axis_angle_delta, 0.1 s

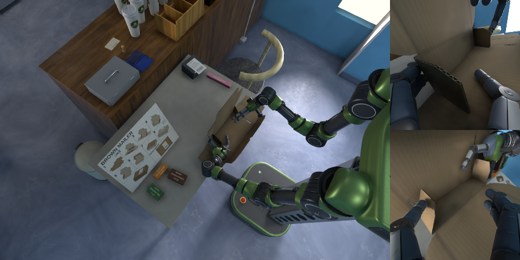R 501 -132 867, 36 64 -68, 0 73 69, 110, tips 0 -63 145, 12 64 147, -12 64 147. L 531 14 806, 52 -85 -12, -83 -47 -32, 80, tips 0 47 146, 12 -54 146, -12 -47 147. Base. Camera 389 567 2170, 19 -34 -92, -82 -57 4

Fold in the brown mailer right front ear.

right position: -3.2 -4.6 0.1; rotation: -0.16 0.48 -0.86 5.8; gripper: 11.1; thumb: 0.0 -0.1 0.0; index: 0.0 0.0 0.0; middle: 0.0 0.0 0.0
left position: 0.0 0.1 -1.1; rotation: 0.68 -0.67 0.29 2.4; gripper: 8.2; thumb: 0.0 0.4 0.0; index: 0.0 0.5 0.1; middle: 0.0 -0.2 0.0
base: 0.0 0.0 0.0
